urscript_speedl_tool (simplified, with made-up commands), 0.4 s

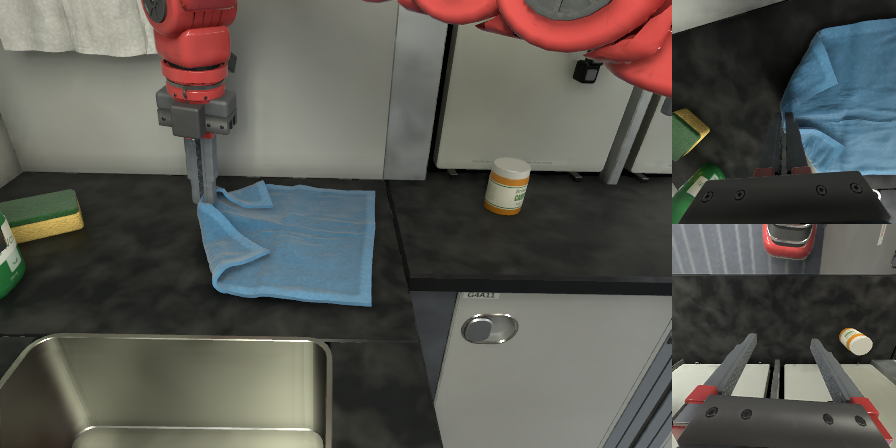R 451 147 521, 0 100 0, -100 0 9, 80. L -166 277 515, -8 99 7, 99 9 -9, 4. Camera 324, 1 53 85, 100 -3 0

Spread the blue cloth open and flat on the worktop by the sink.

right: speedl(in_tool([0.000, 0.000, 0.000, 0.00, 0.00, 0.00]), a=5)
right: rq_move(0)
left: speedl(in_tool([-0.002, 0.000, 0.003, 0.02, 0.02, 0.00]), a=5)
left: rq_move(240)
